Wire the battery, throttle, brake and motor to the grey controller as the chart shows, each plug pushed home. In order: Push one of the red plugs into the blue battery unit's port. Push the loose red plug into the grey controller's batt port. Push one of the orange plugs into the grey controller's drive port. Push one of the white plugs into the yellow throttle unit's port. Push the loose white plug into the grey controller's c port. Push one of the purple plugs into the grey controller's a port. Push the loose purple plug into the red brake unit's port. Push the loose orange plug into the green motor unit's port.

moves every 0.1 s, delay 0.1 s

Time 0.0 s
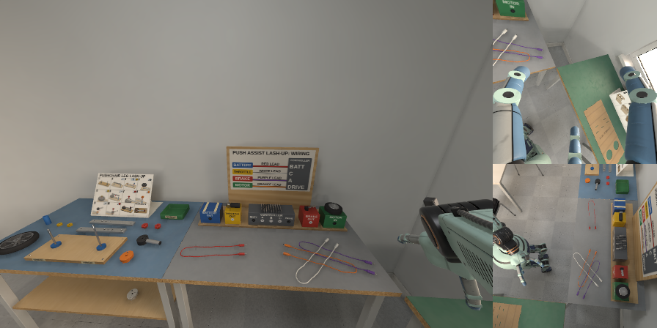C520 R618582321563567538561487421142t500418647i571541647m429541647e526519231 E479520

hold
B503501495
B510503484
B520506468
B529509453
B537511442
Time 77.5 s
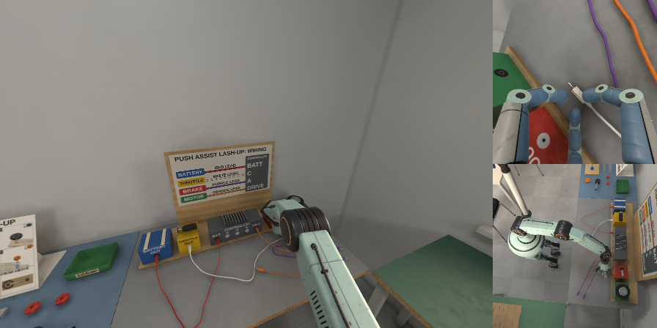C523 R556677421544586526427551455025t500480632i518510633m482510633e538578332 E481523

R500505500
R500504500
R500503500
R500503500
R500503500
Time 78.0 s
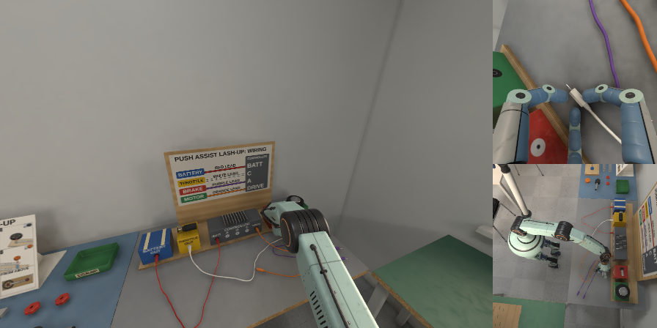C523 R557680421544586527427551455025t500480632i518510633m482510633e538579332 E481523

hold
R500500500i499500500
hold
hold
hold
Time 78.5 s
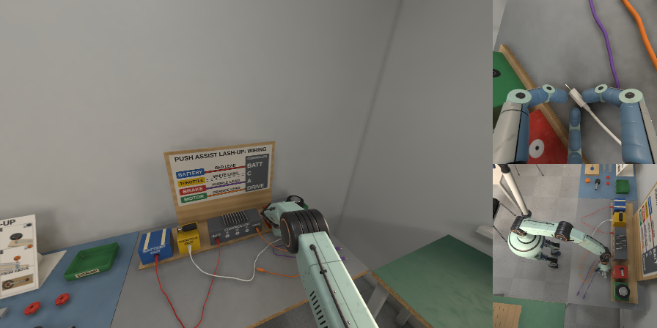C523 R557680421544586527427551455025t500480632i518510633m482510633e538580332 E481523

hold
hold
Rt500505500i495498500m505498500
hold
R500500500501500500500i495497500m505497500
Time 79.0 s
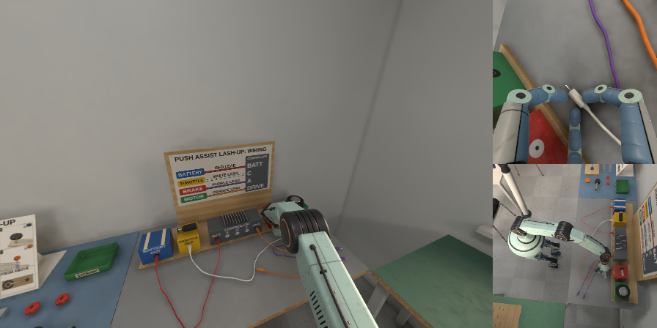C523 R557680421544586527427551455023t500481632i517510633m483510633e538580332 E481523

Rt500504501i495497500m505497500
Ri495497500m505497500
Rt500499500i499499499m501499499
Rt500500498i496498496m504498496
Rt500502497i494497495m506498495
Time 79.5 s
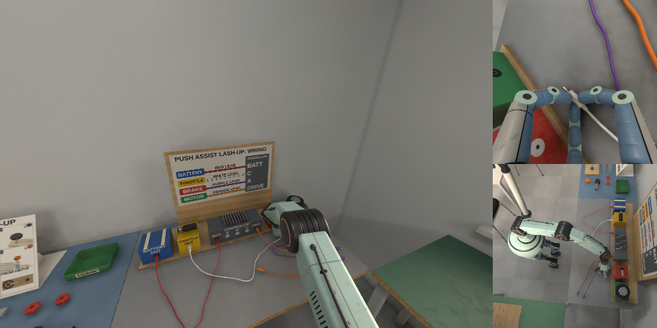C523 R557680422544586528427552455012t500486633i512507634m488507634e538579332 E481523

hold
Rt500502499i493498496
Rt500501500
R500499500t500501500i492498495m508497495
R500496500t500502500i490497494m509497494
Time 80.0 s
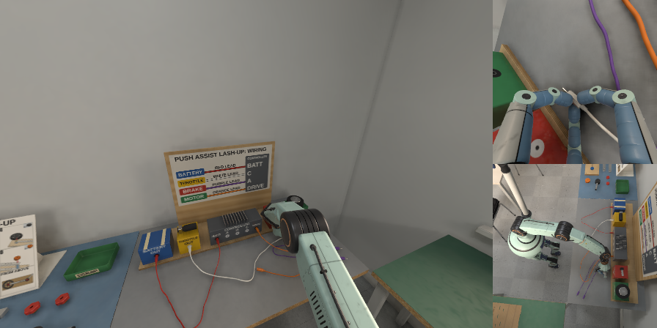C523 R557680421544586527427552455010t500488630i512505633m488506633e538579332 E481523

R500491500t500502499i490497493m510497493
R500485500501500500500t500502499i489497492m511496493
R499478499502498501500t500502499i488497492
R494471496502492503500t500502500m512496492
R487468492503484504500m512497492
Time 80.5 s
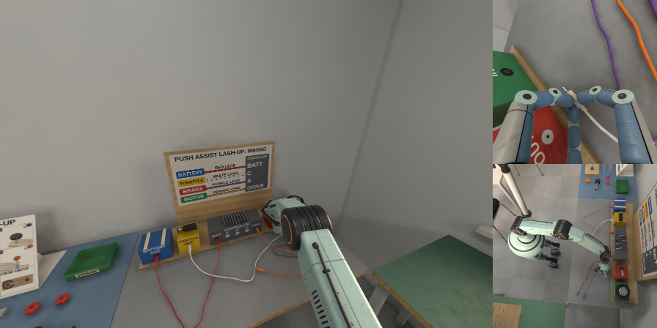C523 R556674421543585530427552455009t500489630i512505633m488505633e538574330 E481523

R477475487503478506500
R470484483503474507500i487497491
R468490483505472506500t500500501
R468494483506471506500
R469498483508472506500m512498492
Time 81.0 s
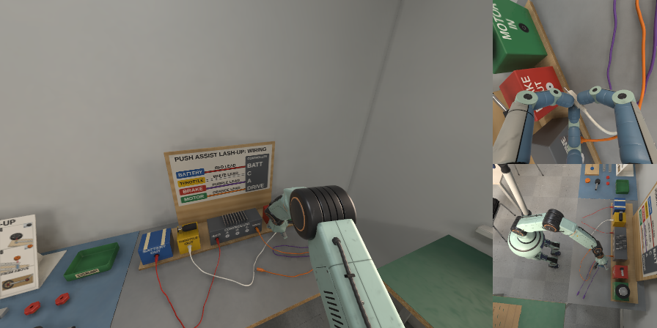C523 R545662416521586546443549434009t500490630i512505633m488506633e539552319 E481523

R469500483510473505500
R467502482512474505500
R463504482514474505500
R460506484516475504500i487498491
R460509488517477503500
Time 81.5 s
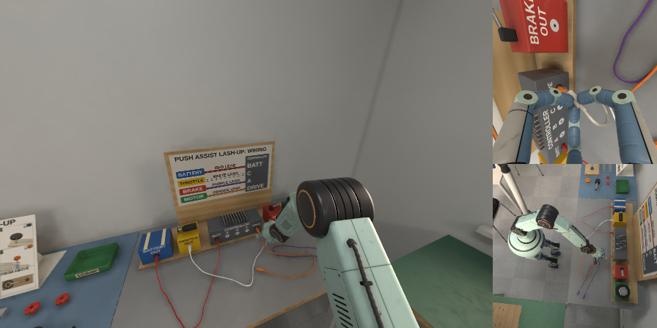C523 R524661406481574565479561424009t500489630i512505633m488506632e540546313 E481523

R467516500516482503500
R475522511513487502500t500499501m513498492
R484520515509492501500
R492514513
R497508507501499501500
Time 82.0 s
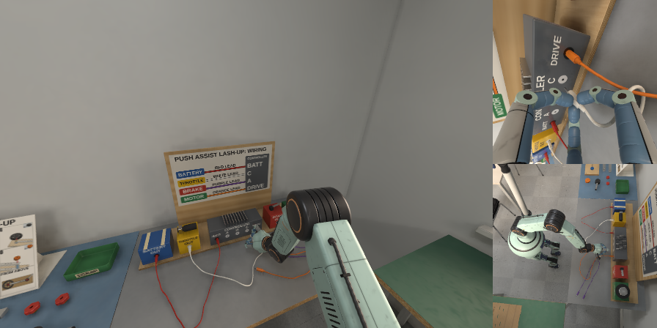C523 R507668407459556572498579438009t500489630i512505632m488506632e538557321 E481523

R499504503
R500502501
R500501501t500505498i489495493m511495493
hold
Rt500505497
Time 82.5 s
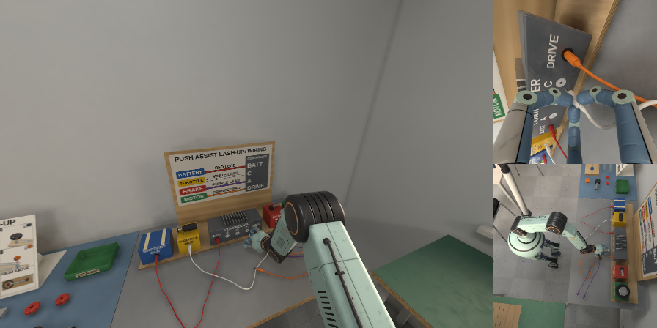C523 R507671409457555572498579439009t500489631i512505633m488506633e538560323 E481523

Ri488495492m512494492
hold
Rt500503499
hold
hold
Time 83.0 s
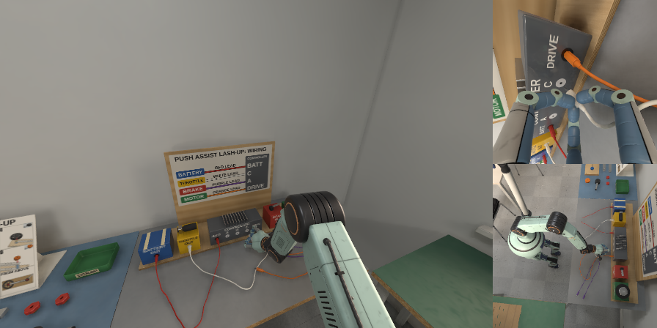C523 R507671409457555572498579439007t500492629i512504633m488505633e538560323 E481523

R499500501
R498500504
R496501505
R496501506
R497500505
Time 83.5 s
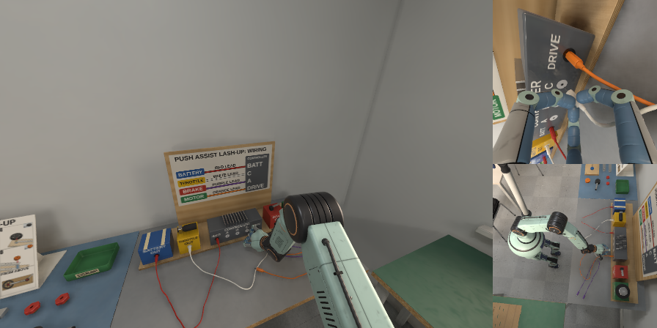C523 R505671411457555572498579439006t500492628i512504633m488505633e537561324 E481523

R497500504
R497501503
R498502503
R498501503
R499500503
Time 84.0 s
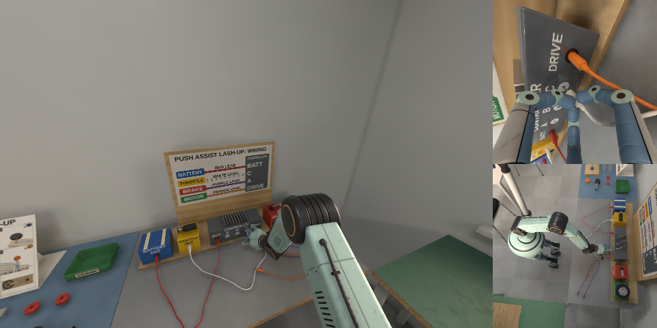C523 R504671413457555572498579439006t500492628i512504633m488505633e536562324 E481523

hold
hold
hold
hold
hold
R499498500505501502500
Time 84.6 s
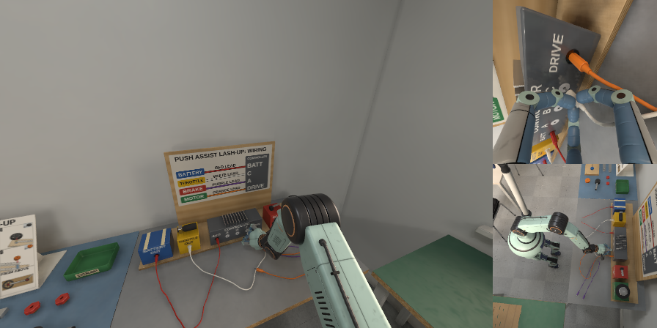C523 R504671414458555572498579439006t500492628i512504633m488505633e536562324 E481523

R499497500510503504500
R500497500512504504500
R500498500511503504500i487495491m513495491
R500498500507502502500
R500499500503501501500t500503499
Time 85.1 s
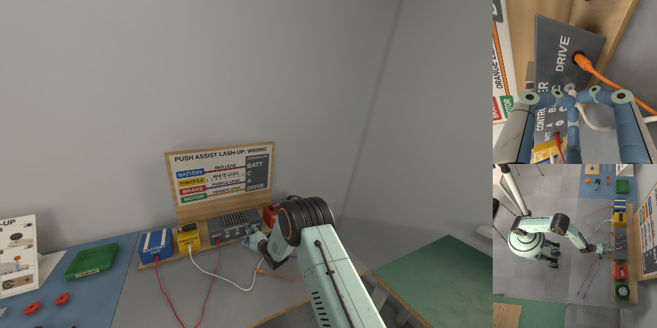C523 R504670414458539582490588453007t500492629i512504633m488504633e535566326 E481523

hold
hold
Ri486495491
hold
hold
R499500501t500503498m514495491
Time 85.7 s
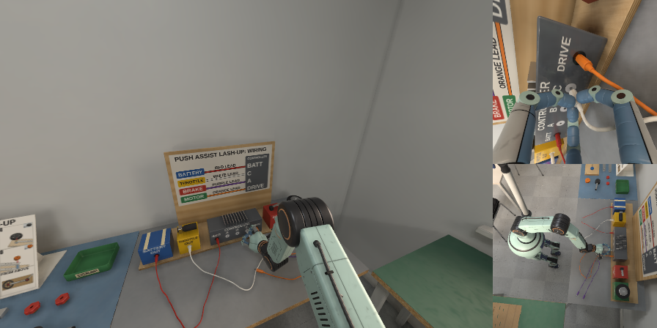C523 R504669414459538583489588454006t500492630i512504634m488504633e535566326 E481523

Ri485494490
R499499503
R498499505t500504498
R498500506
R498500506m515495490
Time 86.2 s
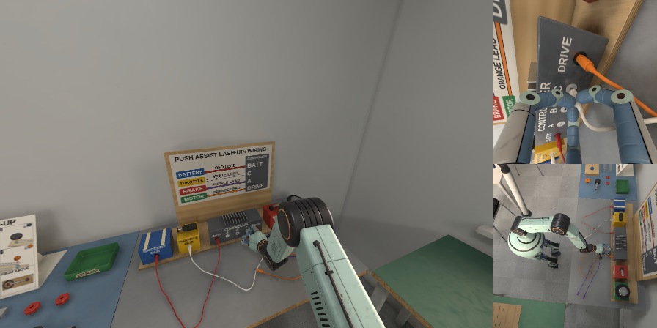C523 R503669414459538583489588454006t500492630i512504634m488504634e535567327 E481523

R498499506
R497499507
R497500508
R496500509
R496500510
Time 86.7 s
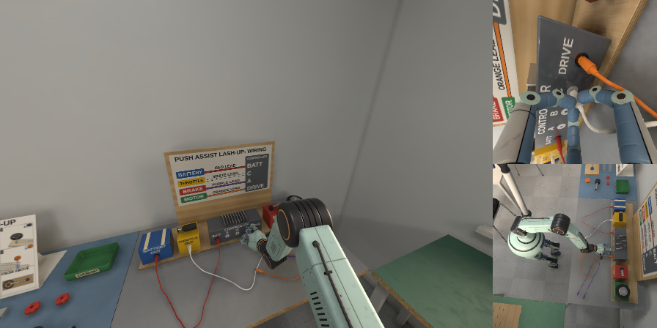C523 R503669416459538583490588454006t500494628i512505634m488504634e534567327 E481523

R496500510
R496500509
hold
hold
hold
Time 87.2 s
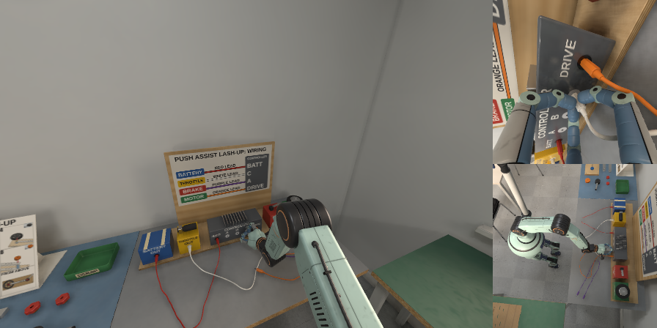C523 R502669418459538583490588454006t500494628i512506634m488504634e534568327 E481523

hold
hold
R498500503t500499501i489495492m511496493
R499501500t500493503i497499496m503501497
R500503497t500489504i503503498m497505499
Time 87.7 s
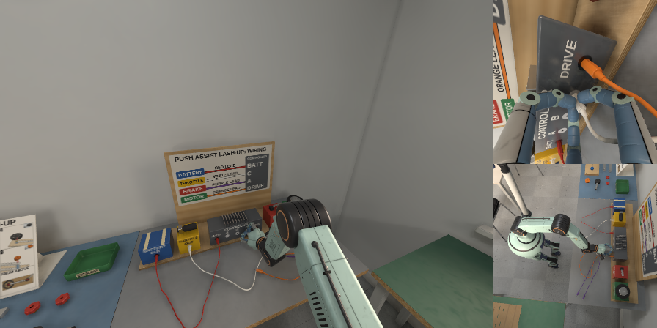C523 R502669418459538583490588454006t500493629i513506634m488504634e534568327 E481523

R501503493t500490503i504505499m495506499
R502504490i503505500m495506500
R502503491i503504500m497502500
R502503492m499500500
R502502495
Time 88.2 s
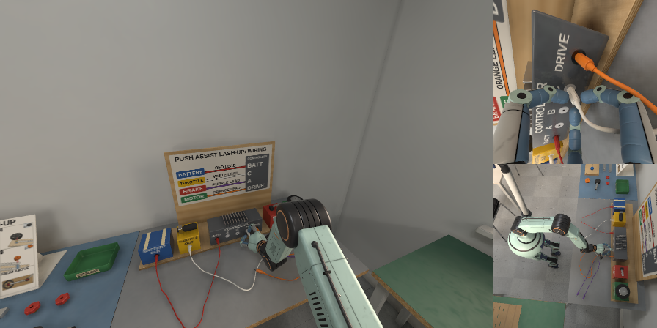C523 R503671414459538583489588454022t500482632i516509632m483510632e534568327 E481523

hold
Rm501500500
hold
Ri500501500
Rt500505500i497498500m504498500
Ri496498500
Rt500502500i496497500m504498500
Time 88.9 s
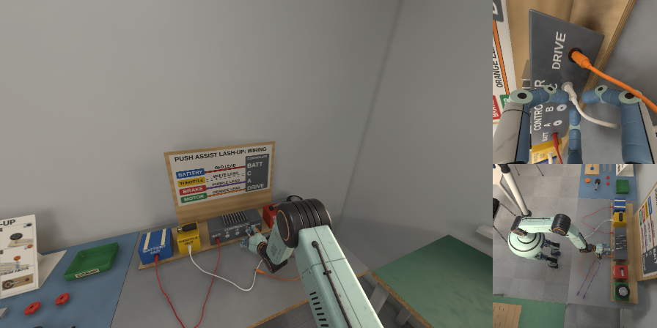C523 R503671413459538583490588454020t500482633i516510632m485509632e534568327 E481523

Rt500499499i496497500m504498500
Ri496497500m504497500
Ri496498500m504497500
Ri496498500m504497500
Ri496498500m504498500
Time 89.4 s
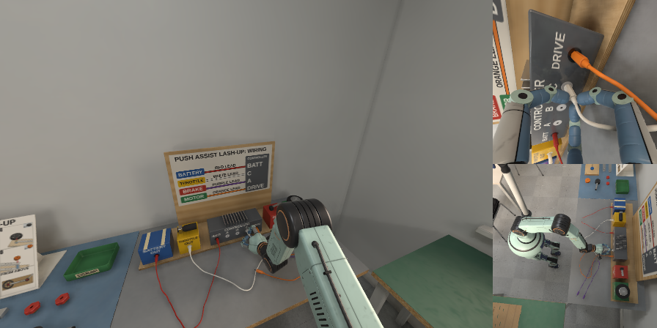C523 R503671413459538583489588454011t500482632i510506632m491505633e534568327 E481523

Ri501500500m504498500
Rt500501500i499499499m501500499
Rt500504499i496497497m504498497
Rt500506497i492496495m506496494
hold
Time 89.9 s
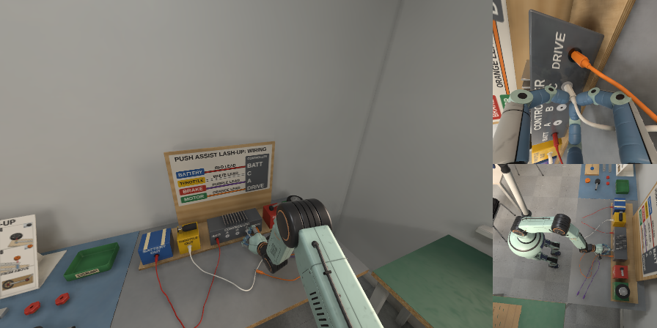C523 R503671413459538583489588454008t500482632i509505633m494504633e534568327 E481523

Ri492495495
hold
Rm507496495
hold
R499500500
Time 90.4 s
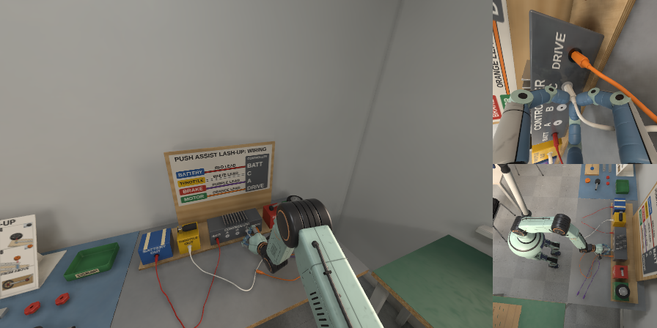C523 R503671413459538583489588454007t500483633i509506633m493504633e534568327 E481523

R498500501
hold
R498500503t500507497i491494494m508495494
R498500505t500507496i491494493m509495493
R497500506t500508496i490493492m510494492
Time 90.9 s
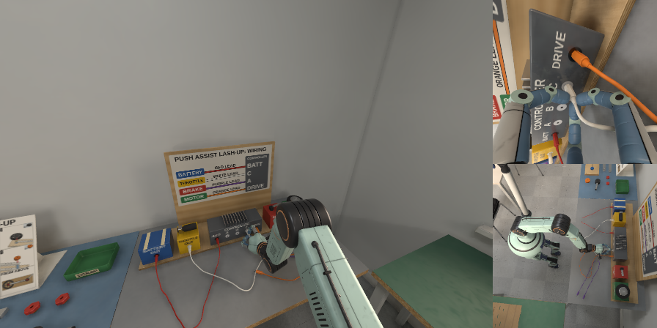C523 R503671413459538583489588454007t500483632i509506633m493504633e534568327 E481523

R497501507
R496501508
R496501509
R495501511
R495501512
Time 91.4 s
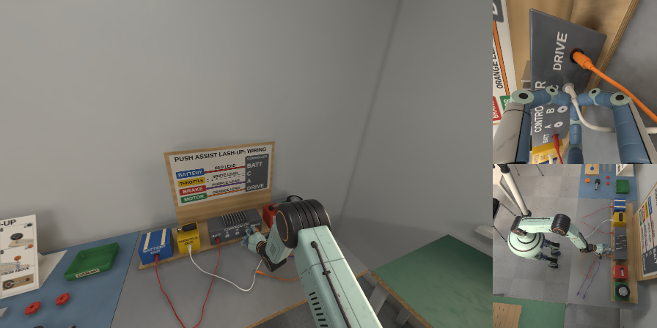C523 R502671415459538583489588454007t500485630i509507633m493505633e534569328 E481523

R499501501
hold
hold
hold
hold
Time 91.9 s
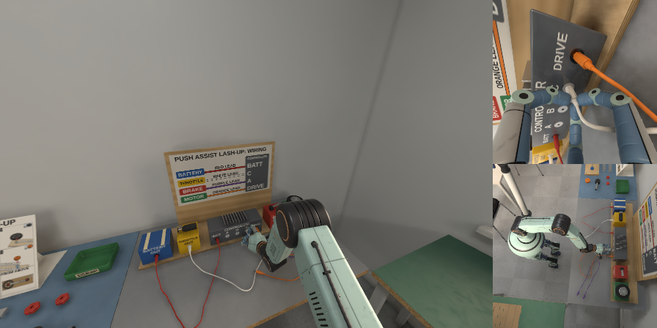C523 R503671414459538583489588454007t500485631i509507634m493505633e534568327 E481523

hold
R497501504
R497501506
hold
R497501505
R499501501
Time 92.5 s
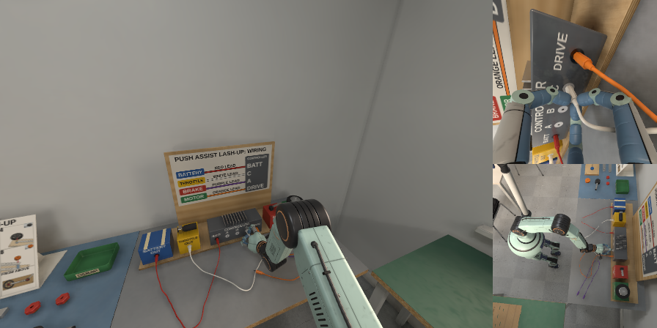C523 R502671415459538583489588454007t500485630i509507634m494506633e534568328 E481523

R500501497
R500501496
hold
hold
hold
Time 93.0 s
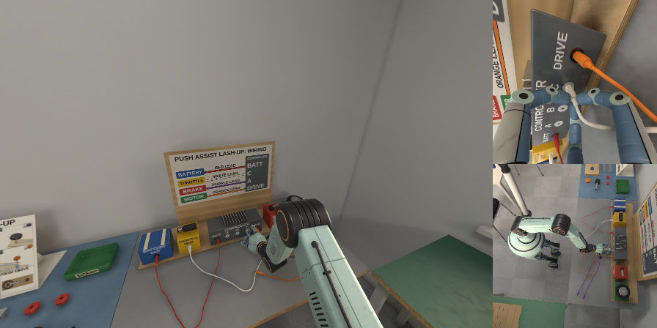C523 R503671414459538583489588454007t500484632i509506634m494505634e534568327 E481523

hold
R500500500500500500500
hold
hold
hold
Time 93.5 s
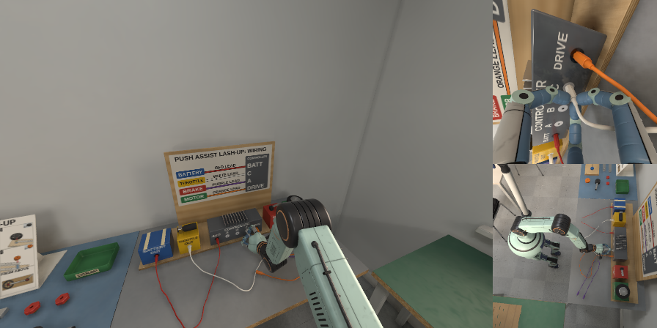C523 R503671414459538583489588455007t500484632i509506634m494505634e534568327 E481523

Ri489493491
Rt500505498i492495493m506495494
Rt500500499i501499496m497501497
Rt500496500i508503498m490505498
Rt500495501i509504499m489506500
Ri509505500m491505501
Ri507504501
Ri505504500
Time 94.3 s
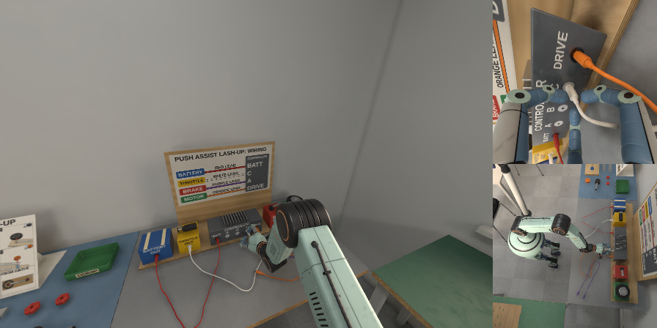C523 R503671414459538583489588454024t500479633i517509632m483510632e534568327 E481523

Ri503503501
hold
Ri500501501
R501498496
R502496492499500500500i499500500
R504492488i499500500
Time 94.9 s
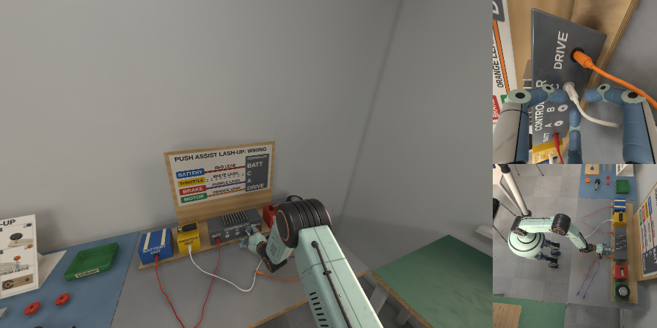C523 R503670413459538583489588454027t500479633i520512633m482511632e534567327 E481523

R506488484498501499500i499500500
R509481477495502500500i499500500
R513475469492503501500
R529477470488507502500
R545485478484512503500i499499500
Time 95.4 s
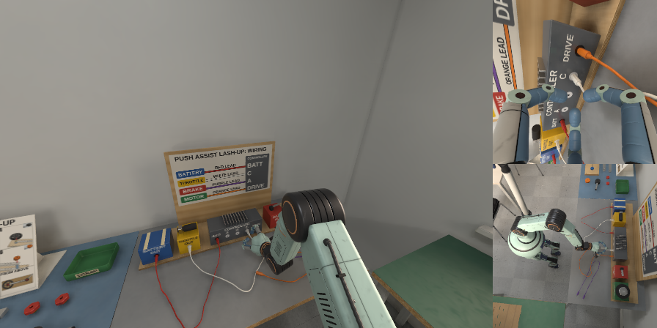C523 R507662402461544581488585448027t500479633i519511633m482511632e536554319 E481523

R555492486481517503500
R558496490479520503500
R558497492479523503500
R558498494480525503500
R556499496482526502500
